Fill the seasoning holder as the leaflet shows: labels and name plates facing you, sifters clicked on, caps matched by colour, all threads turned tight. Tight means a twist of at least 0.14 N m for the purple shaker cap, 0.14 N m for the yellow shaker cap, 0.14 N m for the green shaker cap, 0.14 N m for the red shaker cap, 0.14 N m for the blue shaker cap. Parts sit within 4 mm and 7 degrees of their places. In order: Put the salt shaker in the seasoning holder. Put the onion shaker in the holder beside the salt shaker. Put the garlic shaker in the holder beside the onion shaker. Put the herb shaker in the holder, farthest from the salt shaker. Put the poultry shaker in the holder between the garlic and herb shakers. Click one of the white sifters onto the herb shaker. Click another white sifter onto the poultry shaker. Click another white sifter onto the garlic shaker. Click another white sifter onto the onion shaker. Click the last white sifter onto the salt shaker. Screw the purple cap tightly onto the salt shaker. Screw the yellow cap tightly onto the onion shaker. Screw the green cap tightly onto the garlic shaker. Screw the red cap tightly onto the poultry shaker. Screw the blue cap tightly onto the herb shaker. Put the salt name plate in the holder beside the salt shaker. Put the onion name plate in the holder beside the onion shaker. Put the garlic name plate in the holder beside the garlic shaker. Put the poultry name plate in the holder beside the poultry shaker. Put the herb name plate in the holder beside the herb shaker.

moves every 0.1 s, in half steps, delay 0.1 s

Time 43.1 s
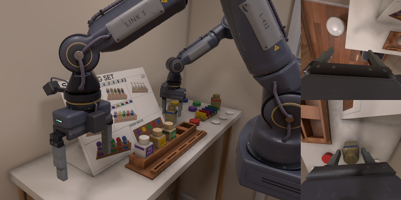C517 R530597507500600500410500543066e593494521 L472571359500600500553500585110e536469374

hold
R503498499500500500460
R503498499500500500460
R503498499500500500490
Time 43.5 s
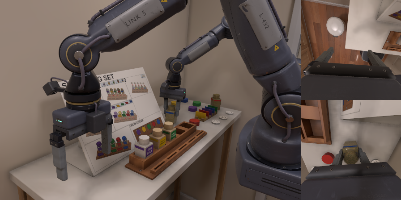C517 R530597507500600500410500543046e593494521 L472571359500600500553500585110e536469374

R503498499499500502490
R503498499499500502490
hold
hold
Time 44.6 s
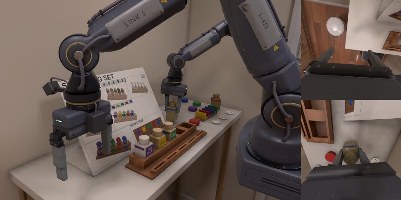C517 R531590505500600500411500545046e596490521 L472571359500600500553500585110e536469374

R513476477500590500500
R511482479500592500500
R513486480498592499500
R513488480498594499500
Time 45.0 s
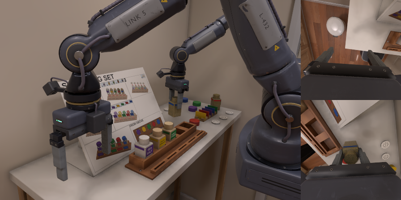C517 R533584500500600500454500589046e598482514 L472571359500600500553500585110e536469374

R512490482500594500500
R512490482500592500500e499480473
R512492482500594500500e499482473
R512492482500594500500e498482470
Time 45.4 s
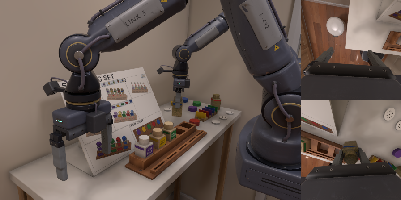C517 R535582496500600500522500597046e598477507 L472571359500600500553500585110e536469374

R513494480500592500500
R513494480500594500500
R512494482500594500500
R513494480500596500500
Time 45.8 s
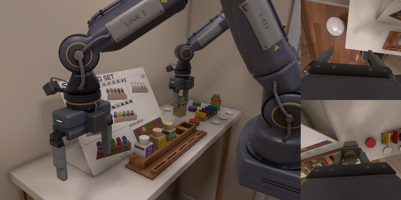C517 R538581492500600500580500560046e598472500 L472571359500600500553500585110e536469374

R513496477500596500500
R513496477500594500500
R516496475500594500500
R517498473500588500500
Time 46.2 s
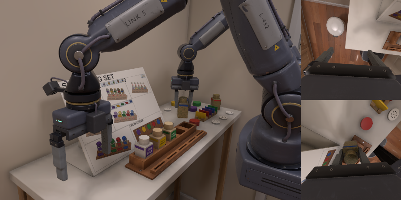C517 R540580487500600500600500492046e597468491 L472571359500600500553500585110e536469374

R520506470500566500500e498492470
R519514467502542501500e494496477
R513516480500518500500e490502486
R506512494500504500500e491506496
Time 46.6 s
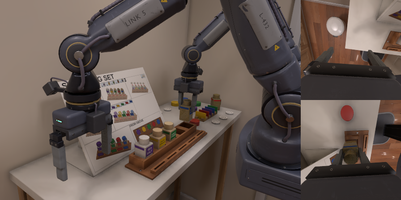C517 R543582480500600500583500444046e597466484 L472571359500600500553500585110e536469374

R503508499
R503504499
hold
hold
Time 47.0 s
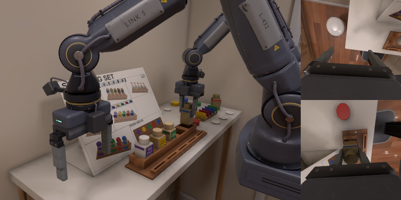C517 R544584479500600500582500442046e596467483 L472571359500600500553500585110e536469374

hold
R502502501
R502506501500502500500
R503508502
R503510502
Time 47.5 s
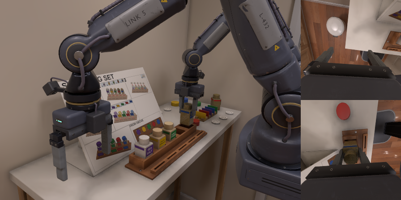C517 R544585479500600500582500442046e595467483 L472571359500600500553500585110e536469374

R504510501
R503510499
R502510501
R502508501
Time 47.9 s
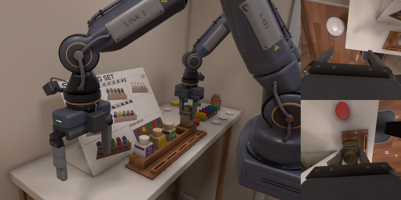C517 R544588479500600500581500442046e593468483 L472571359500600500553500585110e536469374

R503508499
R503510499
R502510501
R503510502
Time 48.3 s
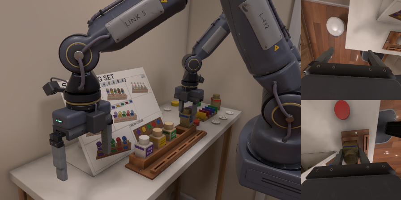C517 R544590479500600500581500442046e592470483 L472571359500600500553500585110e536469374

R504508501
R503510499
R502510501
R502510501
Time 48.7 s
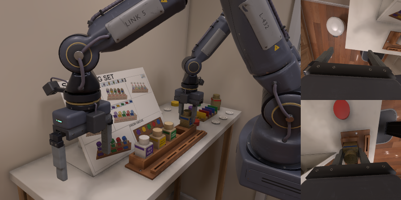C517 R544593479500600500581500442046e590471482 L472571359500600500553500585110e536469374

R503508499
R503508499
R503498499
hold
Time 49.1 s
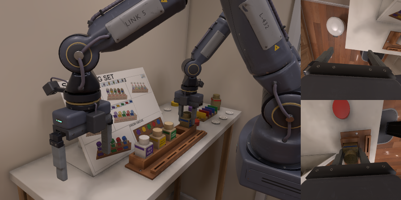C517 R544595479500600500581500442046e589472482 L472571359500600500553500585110e536469374

R502498501
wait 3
R503498499500500500512
hold
R503500502499500502500
R503500502
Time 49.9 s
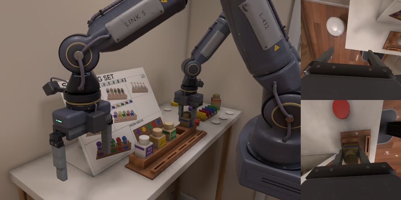C517 R544594479501600500581500442046e589472482 L472571359500600500553500585110e536469374

hold
R503498499
hold
R502476501
R502444501
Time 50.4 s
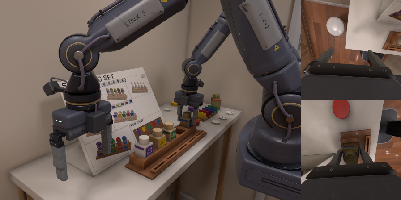C517 R544595479500600500581500442058e589472483 L472571359500600500553500585110e536469374

R507420507500496500500
R513408516500490500500
R528428542500476500500
R545464570500460500508
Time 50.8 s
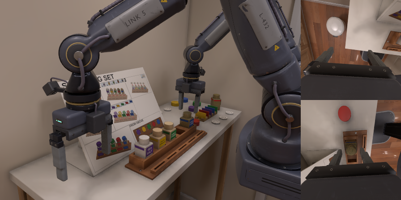C517 R545579481500600500583500445058e600464484 L472571358500600500553500585110e536469374

R557490585501446498500
R559498589501436498500
R559500589500428500500
R560498591500420500500
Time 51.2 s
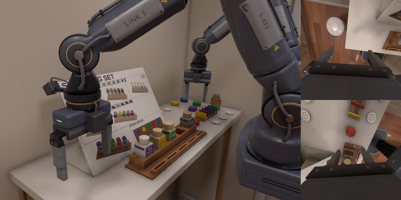C517 R555574498500600500598500480066e613462494 L472571359500600500553500585110e536469374

R560498591500416500500
R558500588500416500500
R558500588500414500500
R558498588501414498500
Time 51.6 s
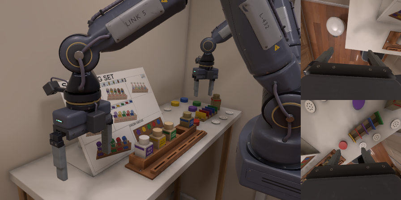C517 R568574518500600499591501541066e625463503 L472571359500600500553500585110e536469374

R558498590501414498500
R558498588500418500500
R559498589502422501500
R559498589502428501500
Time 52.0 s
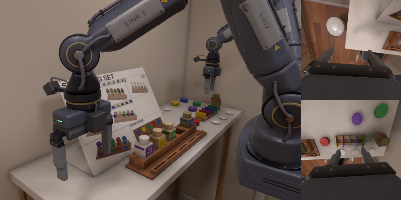C517 R580574537500600499549500587066e633465508 L472571359500600500553500585110e536469374

R559500589500436500500
R556502586500444500500
R545514570501460498500
R532530547503480499500
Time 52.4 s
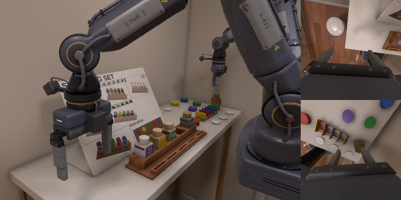C517 R593574557500600499503501600066e637468513 L472571359500600500553500585110e536469374

R518530524502492501500
R507518507
R502506501
R501502498
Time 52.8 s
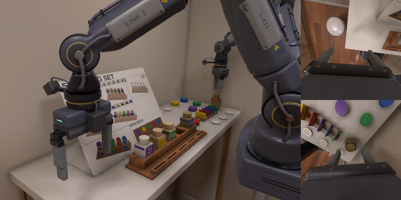C517 R597580563500600499493500600066e637471518 L472571359500600500553500585110e536469374

hold
R501500498
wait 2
R502520497500504500500
R502540497500508500500
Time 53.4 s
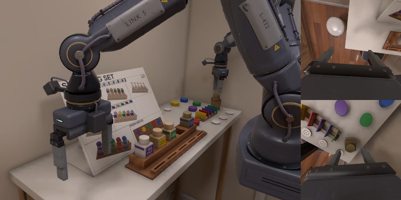C517 R597580563500600500493500600066e637472518 L472571359500600500553500585110e536469374

R501552498
R501556498
R503548499
R503538499
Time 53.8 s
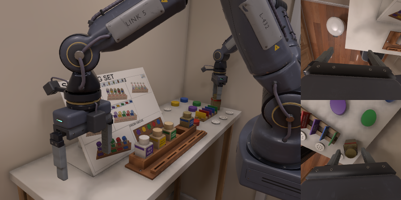C517 R597591563500600500497500600066e634476523 L472571359500600500553500585110e536469374

R501520498
R501506498
hold
R501498498500500500460
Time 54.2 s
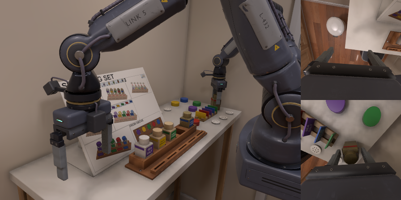C517 R597597563500600500496500600066e632479525 L472571359500600500553500585110e536469374

R501498498500500500460
R500498500500500500460
hold
R501500498500500500460
R503500499500500500490
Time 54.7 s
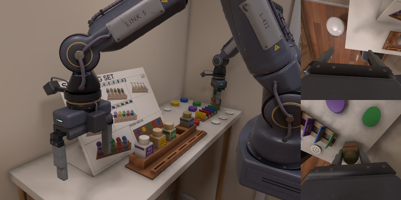C517 R597596563500600500496500600046e632479525 L472571359500600500553500585110e536469374

R503500499500500500490
R503500499500500500490
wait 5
R499468494
R494436487
R482422469500504500500
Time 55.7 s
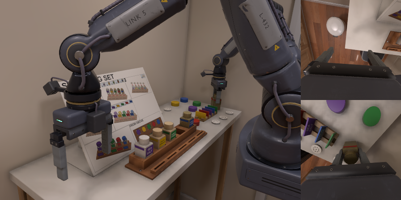C517 R597594563500600500497500600045e633477524 L472571359500600500553500585110e536469374

R471426450500508500500
R457444431500510500500
R448466418500512500500
R446480415500514500500e493486478
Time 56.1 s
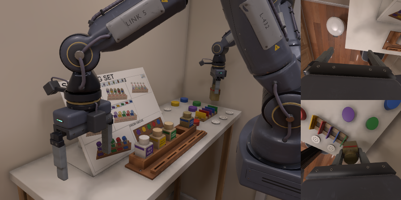C517 R590579553500600500502500600045e635469514 L472571359500600500553500585110e536469374

R445482412500516500500
R447484413499516502500
R445484412499516502500
R445484412500518500500
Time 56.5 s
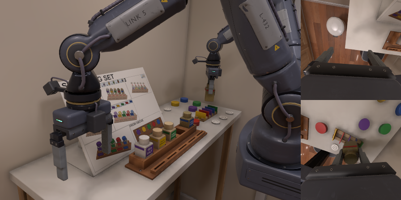C517 R578575534500600500513499599045e632465509 L472571359500600500553500585110e536469374

R445484412498518499500
R445486412497518501500
R445484412499518502500
R447484413500520500500
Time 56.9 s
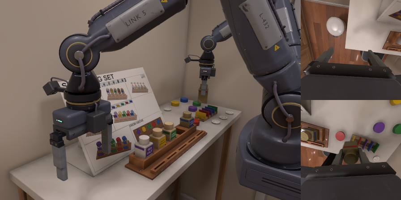C517 R566572515500600500526500596045e626464505 L472571359500600500553500585110e536469374

R447484413500520500500
R447484413499518502500
R447484413499516502500
R445484412500516500500
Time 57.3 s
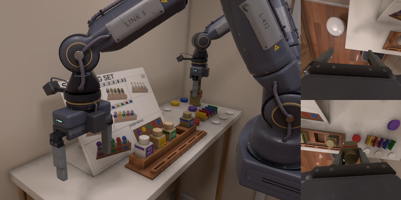C517 R553569496500600500540500592045e617464500 L472571359500600500553500585110e536469374

R446486415500516500500
R447490413499516502500
R449502414499514502500
R458534429499512502500
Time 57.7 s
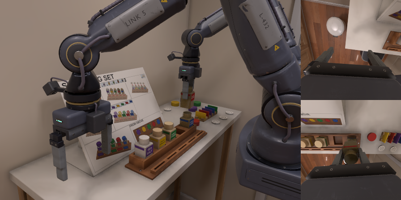C517 R541566476500600500551500586045e605465493 L472571359500600500553500585110e536469374

R469564449499510502500
R482574472499506502500
R495564490499504502500
R501542498
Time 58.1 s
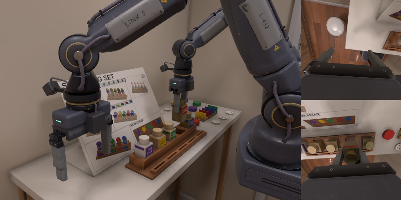C517 R533578464500600500557500582045e591471486 L471571358500600500553500585110e536469374

R502522501
R503508502
hold
hold
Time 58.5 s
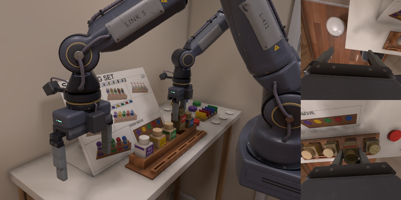C517 R533584464500600500558500581045e588473485 L472571359500600500553500585110e536469374

R503500499
hold
hold
R502498501
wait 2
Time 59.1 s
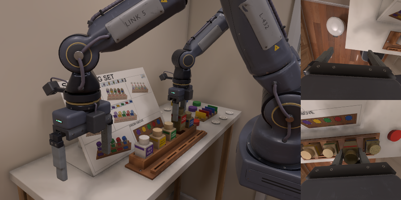C517 R533585464500600500558500582045e588473485 L472571359500600500553500585110e536469374

R503502502
R503508502
R503510502
R503510499
R503510499
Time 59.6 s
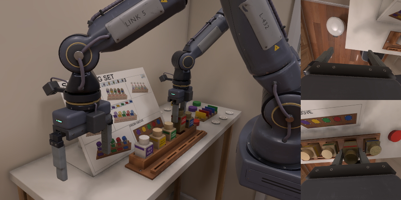C517 R533586464500600500558500582045e587474485 L472571359500600500553500585110e536469374

R503508502
R503508502
R503510499
R503510499
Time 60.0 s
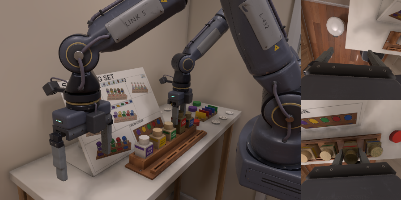C517 R533588464500600500558500582045e586475485 L472571359500600500553500585110e536469374

R502510501
R502510501
R502510501
R503510499
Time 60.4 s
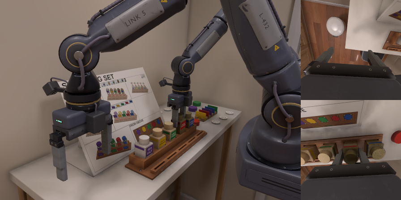C517 R533591464500600500558500582045e584476485 L472571359500600500553500585110e536469374

R504510501
R504508501
R502508501
R502510501
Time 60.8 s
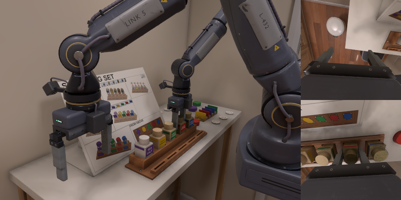C517 R533594464500600500558500582045e583477484 L472571359500600500553500585110e536469374

R502508501
R502498501
hold
hold
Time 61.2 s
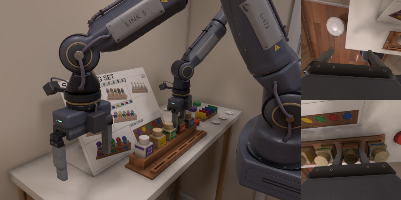C517 R533594464500600500558500582045e582478484 L472571359500600500553500585110e536469374

hold
hold
hold
R503498499500500500513
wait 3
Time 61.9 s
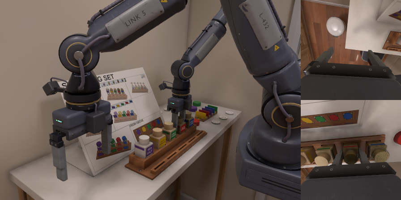C517 R533594464500600500558500582049e582478484 L472571359500600500553500585110e536469374

R503492502
R503464502
R505434503
R510412507
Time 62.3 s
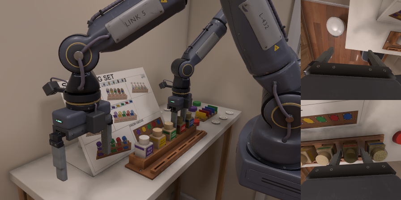C517 R533591464500600500558500582058e584476485 L471571359500600500553500585110e536469374

R522408517
R544430538
R562462555
R573498567
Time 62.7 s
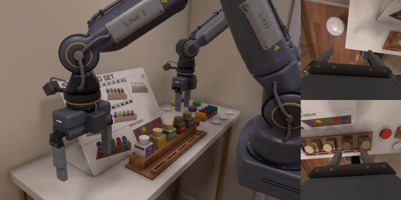C517 R538574468500600500558500582058e597467488 L472571358500600500553500585110e536469374

R573524567
R575536568
R575534568
R576534566
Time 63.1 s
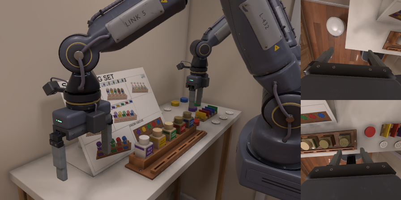C517 R553577483500600500558501582058e609464495 L472571359500600500553500585110e536469374

R576534566
R575536568
R573536567
R573538567
